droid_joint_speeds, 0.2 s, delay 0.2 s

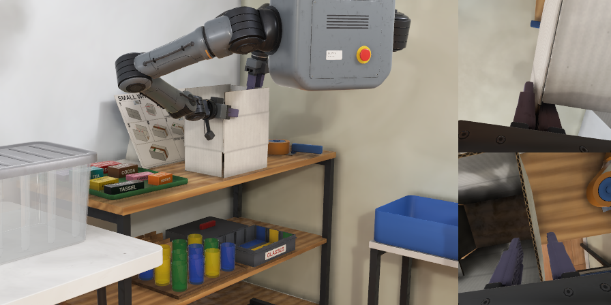R joints 101 10 -109 49 -73 16 -74, 689 -133 288, 19 7 -98, 42 -91 2, 36. L joints 60 49 -95 102 8 11 63, 539 25 227, 41 -90 -16, 91 42 0, 7. Torso joints 559. Base. Camera -1670 1111 551, 88 -43 -19, -43 -90 1

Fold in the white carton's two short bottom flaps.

[-0.11, -0.64, -0.24, -0.99, 0.22, 0.36, -0.15, 0.00, 0.00, 0.00, 0.00, 0.01, 0.00, -0.02, -0.01, 1.00, 0.000, 0.000, 0.000, 0.00]
